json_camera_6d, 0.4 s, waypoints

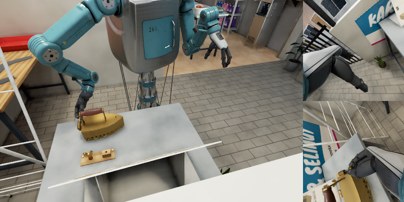R -351 70 777, 29 66 -70, -54 71 45, 6, tips 15 36 124, 22 58 125, 4 57 125. L 333 -210 827, 1 76 65, -60 -51 61, 96, tips 15 12 123, 21 -106 124, 4 -106 125. Base. Camera 618, -1 -76 -65
{"right": {"position": [-0.351, 0.070, 0.777], "rotation": [-0.789, -0.249, -0.562, -0.542, 0.713, 0.445], "gripper": 0.006, "thumb": [0.015, 0.036, 0.124], "index": [0.022, 0.058, 0.125], "middle": [0.004, 0.057, 0.125]}, "left": {"position": [0.333, -0.210, 0.827], "rotation": [-0.797, 0.395, -0.457, -0.604, -0.512, 0.611], "gripper": 0.096, "thumb": [0.015, 0.012, 0.123], "index": [0.021, -0.106, 0.124], "middle": [0.004, -0.106, 0.125]}, "base": [0.000, 0.000, 0.000]}

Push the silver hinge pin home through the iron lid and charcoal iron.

{"right": {"position": [-0.348, 0.076, 0.768], "rotation": [-0.788, -0.249, -0.563, -0.543, 0.712, 0.445], "gripper": 0.000, "thumb": [0.017, 0.049, 0.120], "index": [0.021, 0.049, 0.122], "middle": [0.004, 0.053, 0.123]}, "left": {"position": [0.333, -0.210, 0.827], "rotation": [-0.797, 0.395, -0.457, -0.604, -0.512, 0.611], "gripper": 0.096, "thumb": [0.015, 0.012, 0.123], "index": [0.021, -0.106, 0.124], "middle": [0.004, -0.106, 0.125]}, "base": [0.000, 0.000, 0.000]}
